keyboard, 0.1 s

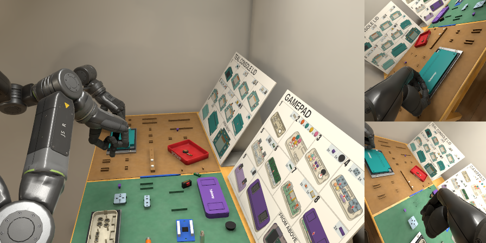R -180 407 725, 0 100 0, 83 0 56, 0, tips 21 44 80, 17 47 124, 6 43 74, -10 40 66, -22 38 60. L -258 517 1108, 0 100 0, -96 0 27, 0, tips 17 -39 107, 19 -52 108, 7 -43 74, -10 -40 66, -21 -39 59. Base. Camera 538, 0 41 91, 100 1 0

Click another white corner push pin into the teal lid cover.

L> f2 thumb 0 1 0 index 0 1 0
